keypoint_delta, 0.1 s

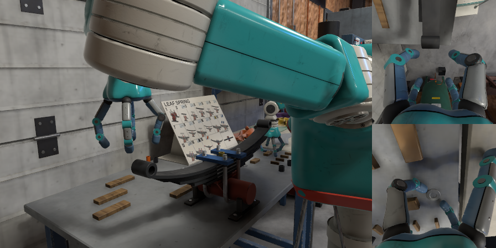R 401 382 1331, 0 100 0, 100 0 -8, 37, tips 0 -25 111, 96 0 108, 0 25 111, -96 0 108. L -107 119 518, 1 100 0, 99 -1 13, 77, tips 0 45 123, 45 0 123, 0 -45 123, -45 0 123. Base. Camera 381, 0 17 98, 100 3 0

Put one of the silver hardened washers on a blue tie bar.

R501501500509499500491499502t500504500i500500500m500495500r499500500 L500500500495500500504500501t500500500i500500500m500500500r500500500
